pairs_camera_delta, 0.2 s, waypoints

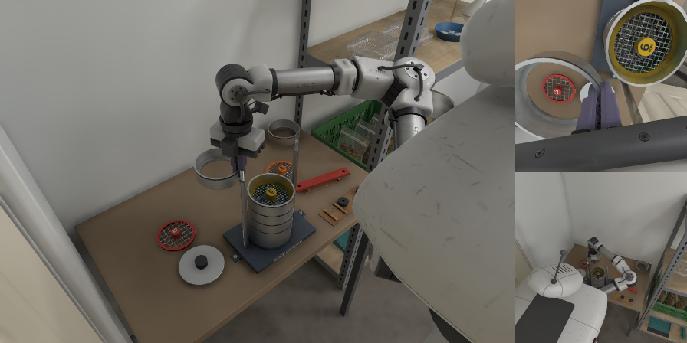R -43 -2 849, 1 74 68, 90 29 -33, 3. Base. Camera 809, -2 -73 -68

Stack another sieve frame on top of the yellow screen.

position x=+55 y=-6 z=-4 rotation rx=-0.4 ry=+2.4 rz=+1.9 grip=-2 | base forward=+0 left=+0 turn_left=+0.0
